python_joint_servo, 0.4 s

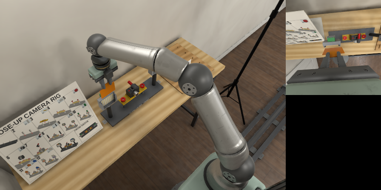R joints -5 35 14 67 -8 80 18, 629 139 308, 0 0 -100, 1 -100 0, 23. Torso joints 577. Base. Camera 88 425 1060, 42 -39 -82, -67 -74 1
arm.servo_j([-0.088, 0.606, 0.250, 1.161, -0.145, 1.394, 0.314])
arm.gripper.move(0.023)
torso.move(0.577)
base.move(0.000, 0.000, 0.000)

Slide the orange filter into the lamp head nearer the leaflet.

arm.servo_j([-0.098, 0.627, 0.247, 1.198, -0.149, 1.334, 0.328])
arm.gripper.move(0.015)
